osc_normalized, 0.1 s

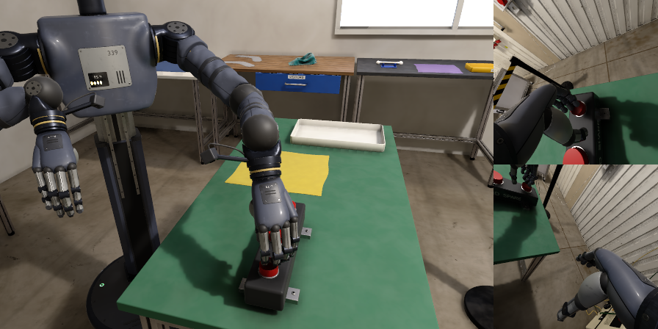R 468 -129 167, 0 0 -100, 100 0 0, 96, tips 15 -12 123, 21 106 124, 4 106 125, -13 107 122, -28 104 102. L 729 187 99, -7 2 -100, -97 24 7, 45, tips 15 -16 124, 21 -76 125, 4 -76 125, -12 -77 122, -28 -79 110. Base. Camera 1182 -48 542, -81 37 -46, 42 91 -3

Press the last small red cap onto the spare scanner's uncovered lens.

[0.000, 0.000, 0.000, 0.000, 0.000, 0.000, -1.00, 0.000, 0.000, 0.000, 0.000, 0.000, 0.000, 0.000, 0.000, 0.000, 0.000, 0.000, 0.000, 0.000, 0.000, 0.000, 0.000, 0.002, -0.050, 0.000, 0.000, 0.000, 0.04, 0.000, 0.000, 0.000, 0.000, 0.000, 0.000, 0.000, 0.000, 0.000, 0.000, 0.000, 0.000, 0.000, 0.000, 0.000, 0.000, 0.000, 0.000]
